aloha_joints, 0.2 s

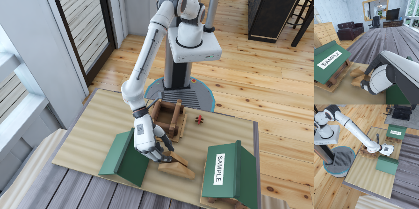R joints 33 52 74 -95 -49 143, 805 -232 94, 23 62 -75, 94 -35 0, 8, tips 21 45 176, 22 87 178, 9 62 105, -14 57 94, -30 56 85. Torso joints 473. Base. Camera 1177 -322 872, -63 7 -77, 10 99 0
[0.575, 0.916, 1.284, -1.652, -0.863, 2.494, 0.06, 0.021, 0.045, 0.176, 0.022, 0.087, 0.178, 0.009, 0.062, 0.105, -0.014, 0.057, 0.094, -0.030, 0.056, 0.085, 0.473, 0.000, 0.000, 0.000]

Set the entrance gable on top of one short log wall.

[0.575, 0.915, 1.284, -1.652, -0.863, 2.494, 0.00, 0.023, 0.061, 0.172, 0.025, 0.071, 0.173, 0.009, 0.061, 0.100, -0.014, 0.057, 0.090, -0.030, 0.056, 0.081, 0.473, 0.000, 0.000, 0.000]
